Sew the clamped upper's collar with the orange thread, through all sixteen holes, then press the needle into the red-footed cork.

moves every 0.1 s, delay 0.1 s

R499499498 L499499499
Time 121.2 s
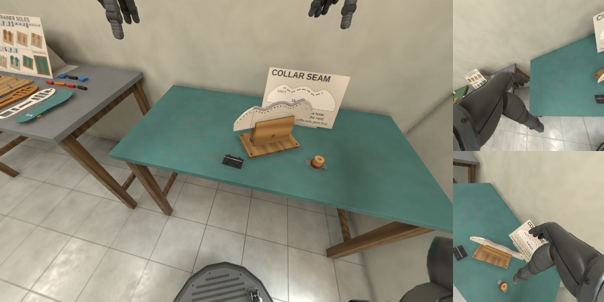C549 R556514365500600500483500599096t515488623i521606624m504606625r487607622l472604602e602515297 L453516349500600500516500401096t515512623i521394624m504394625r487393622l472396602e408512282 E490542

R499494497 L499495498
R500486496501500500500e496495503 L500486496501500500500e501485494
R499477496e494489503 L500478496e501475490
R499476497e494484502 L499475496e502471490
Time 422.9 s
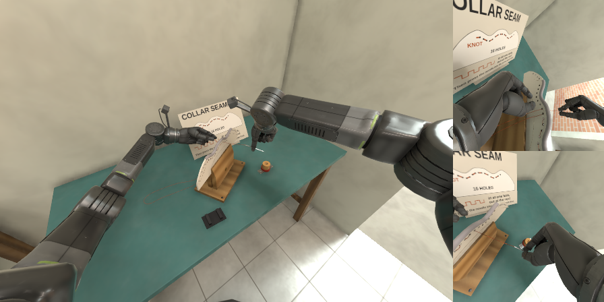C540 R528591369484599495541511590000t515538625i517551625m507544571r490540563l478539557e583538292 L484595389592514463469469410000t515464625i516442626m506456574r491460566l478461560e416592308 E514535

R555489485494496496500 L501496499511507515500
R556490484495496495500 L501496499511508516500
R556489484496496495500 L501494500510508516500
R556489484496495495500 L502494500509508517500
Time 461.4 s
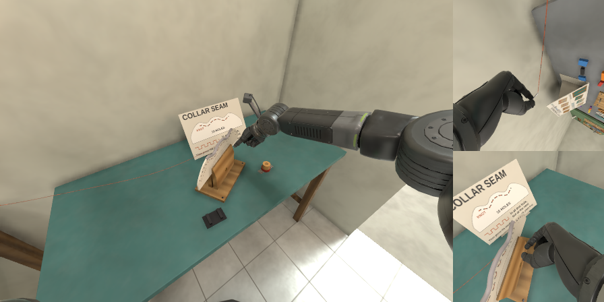C540 R510596381434575505542531586001t515535624i516558625m507544575r491540566l479539559e578536294 L275554288420518443541448425000t515461624i517447626m507456570r490460563l478461557e370527237 E514535

L548509534510494487500
L548509533510494486500
L548510532510495486500
L547510531510495486500
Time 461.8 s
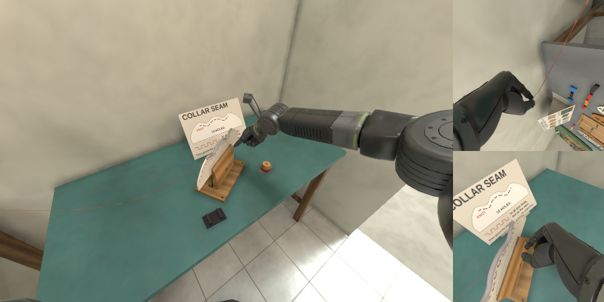C540 R510596381434575505541531586001t515535624i516558625m507544575r491540566l479539559e578536294 L294559301429540442538452421000t515461624i517447626m507456570r490460563l478461557e370529241 E514535

L547511530510496487500e496516516
L548511530510496486500e497516515
L548512530510495486500e498516516
L548513529510495485500e498515519
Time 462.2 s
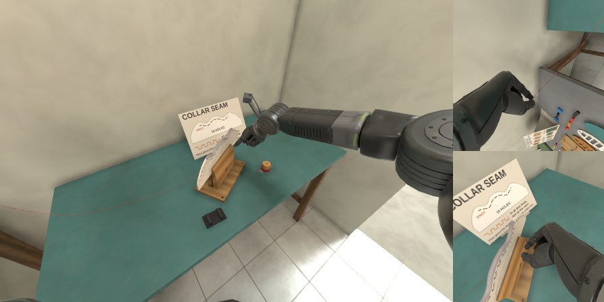C540 R510596381434575505541531586001t515535624i516558625m507544575r491540566l479539559e578536294 L313564314442560445534456417000t515461624i517447626m507456570r490460563l478461557e368533247 E514535

L547514529509495486500
L546514529509495485500
L547514529508495485500
L547513528508495485500
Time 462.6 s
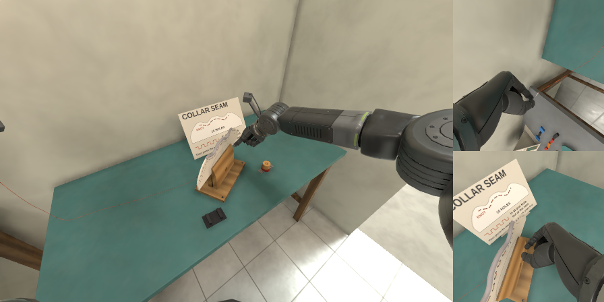C540 R510596380434575505542531586001t515535624i516558625m507544575r491540566l479539559e578535294 L332571326460577451531461413000t515461624i517447626m507456570r490460563l478461557e368539254 E514535

L547513528508496485500
L547513528508495484500
L547513528507495484500
L548512527506495483500
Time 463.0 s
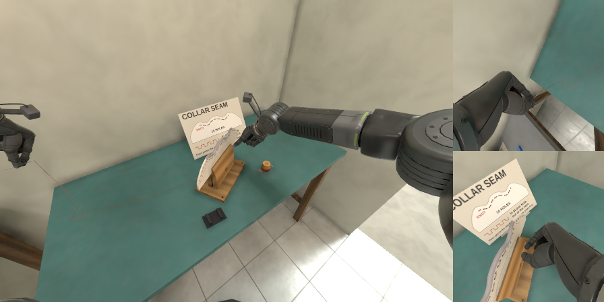C540 R510596380434575505542531586001t515535624i516558625m507544575r491540566l479539559e578535294 L351577338480588458529464411000t515461624i517447626m507456570r490460563l478461557e368546262 E514535

L548511527505495483500
L549510527505494482500
L549510526504494482500
L548509525503494482500
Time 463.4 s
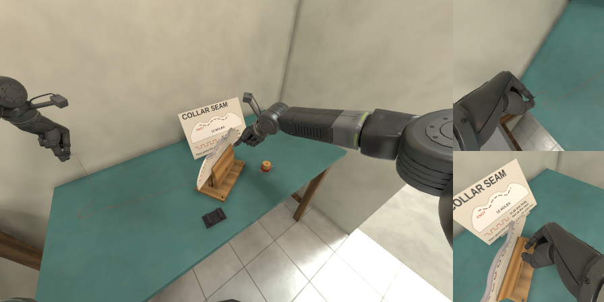C540 R510596380434575505542531586001t515535624i516558625m507544575r491540566l479539559e578535294 L372583350505593464527464411000t515461624i517447626m507456570r490460563l478461557e371553272 E514535

L548509525503494481500
L547508524502494481500
L546508523501494480500e511513519
L545507521500494480500
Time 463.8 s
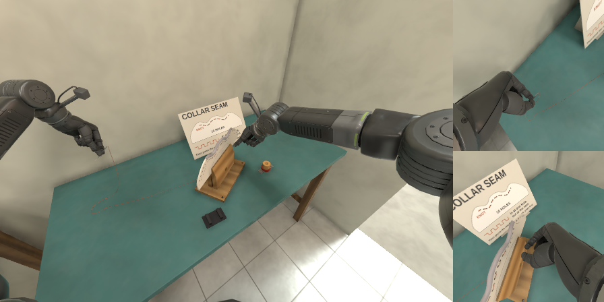C540 R510596380434575505541531586001t515535624i516558625m507544575r491540566l479539559e578535293 L391587360531590468524460412000t515461624i517447626m507456570r490460563l478461557e375560280 E514535

L544506520499495481500
L544506519499495481500
L543506519499495480500
L542506518498495480500
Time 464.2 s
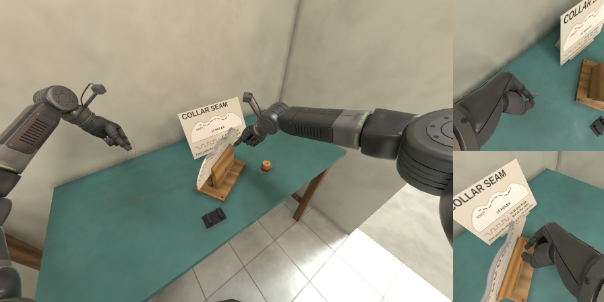C541 R510596380434575505542531586001t515535624i516558625m507544575r491540566l479539559e578535293 L410589369556577471519453414000t515461624i517447626m507456570r490460563l478461557e380566288 E514535

L541505517497495480500
L540504516498495481500
L539504514498495481500
L538505513497496481500
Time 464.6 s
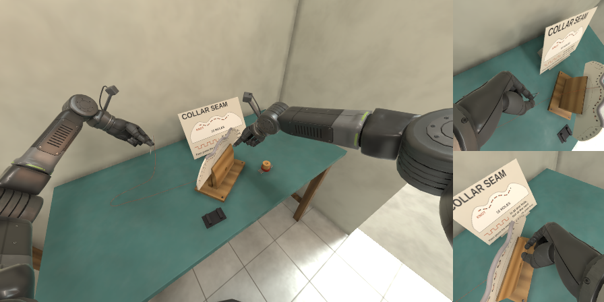C541 R510596380434575505542531586001t515535624i516558625m507544575r491540566l479539559e578535293 L427591377577558473511446416000t515461624i517447626m507456570r490460563l478461557e386572293 E514535

L537504513497496480500
L536505512497496480500
L536504511498496480500i500505498
L534504510498496481500
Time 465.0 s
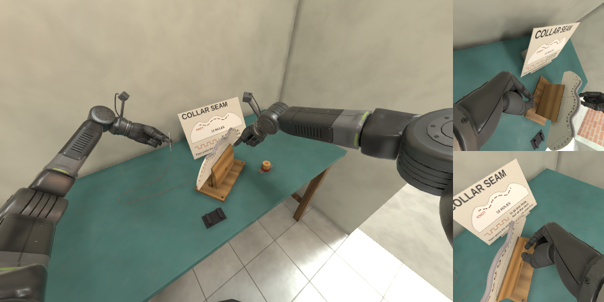C541 R510596380434575505541531586001t515535624i516558625m507544575r491540566l479539559e577535293 L442593383591534475500441419000t515461624i517447626m507456570r490460563l478461557e393580297 E514535

L533503509498496481500
L532503508497496480500
L531503508497495480500
L531503507498495480500
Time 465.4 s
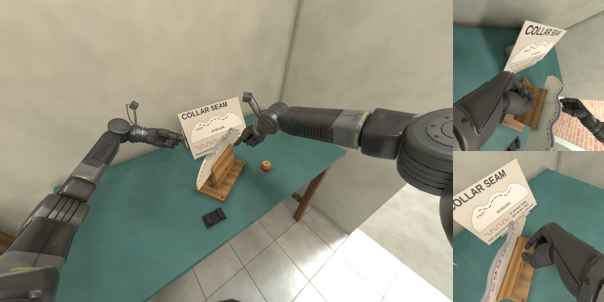C541 R510596380434575505541531586001t515535624i516558625m507544575r491540566l479539559e577535293 L455594387598507480488440421000t515461624i516448626m507456570r490460563l478461557e400589299 E514535

L530503506498495481500
L529503505497495481500
L528502504497495481500e523520497
L527503502497495480500e524521496
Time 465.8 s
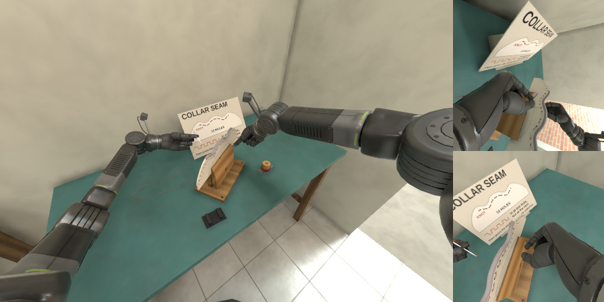C541 R510596380434575505541531586001t515535624i516558625m507544575r491540566l479539559e577535293 L467594391597480487477442422000t515461624i516448626m507456570r490460563l478461557e408598299 E514535

L526502502498495480500
L525502501497495481500
L523501501497495483500
L520500500497495485500
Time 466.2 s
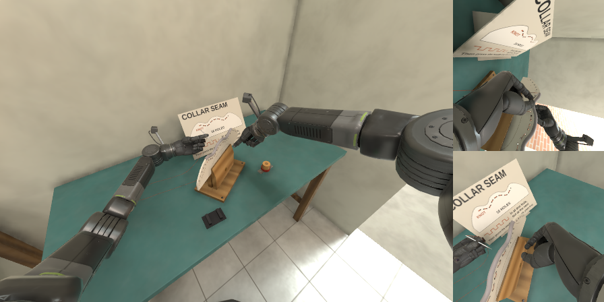C540 R510596380434575505541531586001t515535624i516558625m507544575r491540566l479539559e577535293 L477595393589454494467447422000t515461624i516448626m507456570r490460563l478461557e419607297 E514535

L515500499498496489500
L510499498499497492500
L505499498
L503499499499499498500
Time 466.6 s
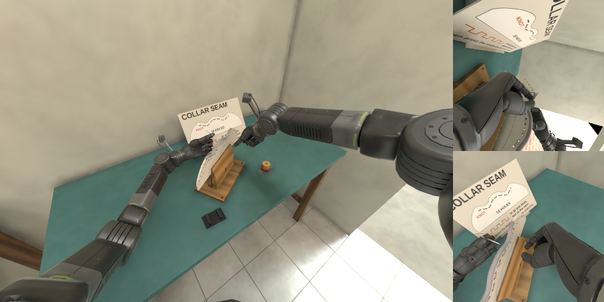C540 R510596380434575505541531586001t515535624i516558625m507544575r491540566l479539559e577535293 L483595393580440500463450422000t515461624i516448626m507456570r490460563l478461557e426613294 E514535

hold
hold
hold
hold
hold
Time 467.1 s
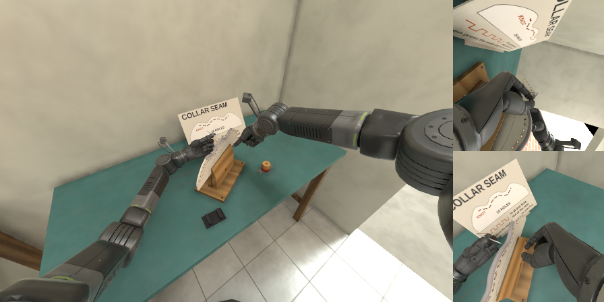C540 R510596380434575505541531586001t515535624i516558625m507544575r491540566l479539559e577535293 L483595393579439502463450422000t515461624i516448626m507456570r490460563l478461557e427614294 E514535

L501498497
L501497496
hold
hold
L501499499
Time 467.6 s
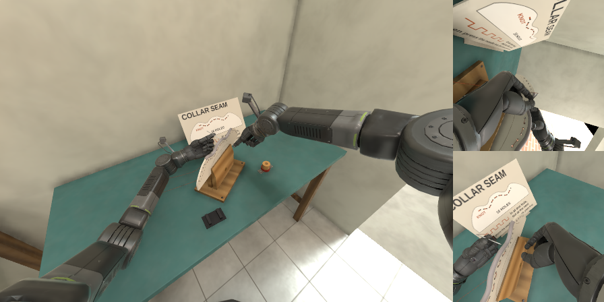C540 R510596380434575505541531586001t515535624i516558625m507544575r491540566l479539559e577535293 L483595393579439502463450422000t515461624i516448626m507456570r490460563l478461557e427614294 E514535

hold
L501499499501501500500
L502499499
L504500499500502500500
L506500499499503499500
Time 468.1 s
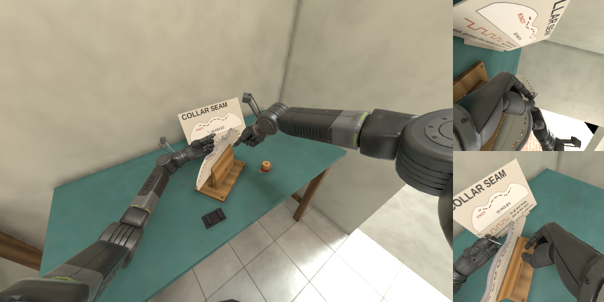C540 R510596380434575505541531586001t515535624i516558625m507544575r491540566l479539559e577535293 L483595393579439501462450422000t515461624i516448626m507456570r490460563l478461557e427614294 E514535

L506500499499503499500
L506500498500503499500
L505500497
L505500497
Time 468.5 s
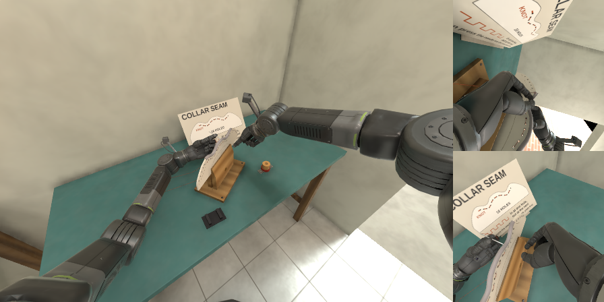C540 R510596380434575505541531586001t515535624i516558625m507544575r491540566l479539559e577535293 L486596392578438498458450424000t515461624i516448626m507456570r490460563l478461557e429613295 E514535

L505500496
L504500496500500502500
L501501496502503505500
L499502497505506509500
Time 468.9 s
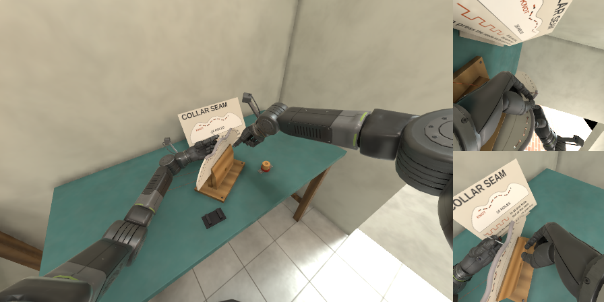C540 R510596380434575505541531586001t515535624i516558625m507544575r491540566l479539559e577535293 L487596391578438497458450424000t515461624i516448626m507456570r490460563l478461557e429613295 E514535

L498502498507507511500
L499501498507507512500
L501500498506508512500
L502499498506507511500
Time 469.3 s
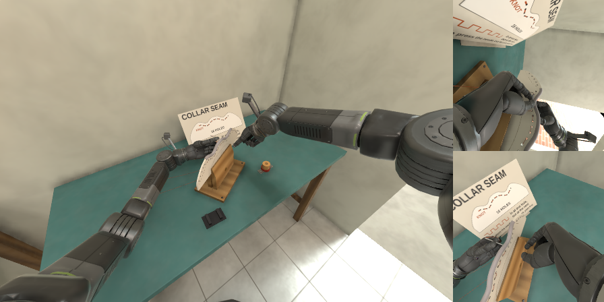C540 R510596380434575505541531586001t515535624i516558625m507544575r491540566l479539559e577535293 L487598390585450486458450424000t515461624i516448626m507456570r490460563l478461557e427609299 E514535

L503498498505506509500
L502498498504504506500
hold
hold
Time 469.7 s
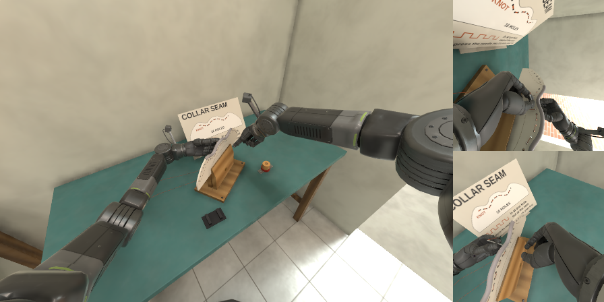C540 R510596380434575505541531586001t515535624i516558625m507544575r491540566l479539559e577535293 L488599390589462476458450424000t515461624i516448626m507456570r490460563l478461557e426604304 E514535

L501498498500500501500
hold
hold
hold
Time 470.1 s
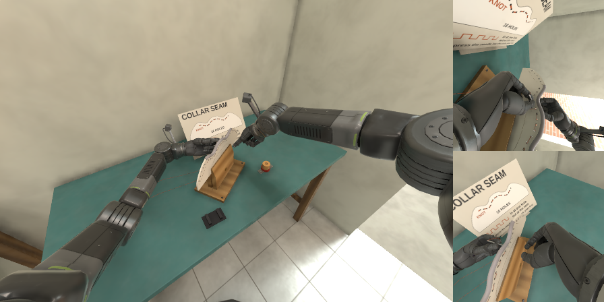C540 R510596380434575505541531586001t515535624i516558625m507544575r491540566l479539559e577535293 L488599390590463475459450424000t515461624i516448626m507456570r490460563l478461557e426603304 E514535

R495499501499499498500 L504499497
R489499504498499497500 L507499495
R485498505498498496500 L509499494
R486498505498498496500 L509499494
